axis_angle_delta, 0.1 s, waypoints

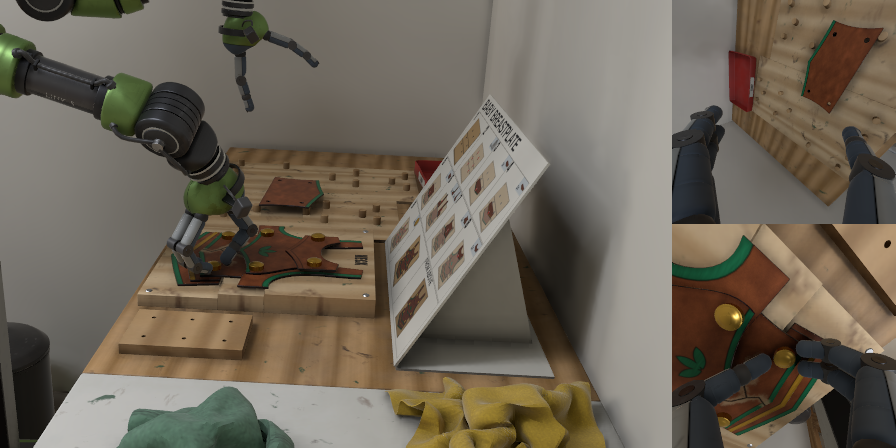R 360 -196 3, -2 0 -100, -76 -65 1, 24, tips 0 -21 129, 12 20 131, -12 20 131. L 442 269 196, 58 8 -81, -80 -11 -59, 126, tips 0 75 145, 12 -74 147, -12 -74 147. Base. Camera 465 -1261 453, 6 94 -33, 100 -5 4

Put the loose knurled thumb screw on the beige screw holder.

right position: 0.1 0.0 -0.2; rotation: -0.01 -0.06 -1.00 16.5; gripper: 2.4; thumb: 0.0 0.1 0.0; index: 0.0 0.0 0.0; middle: 0.0 0.0 0.0
left position: 0.1 0.0 0.0
base: 0.0 0.0 0.0
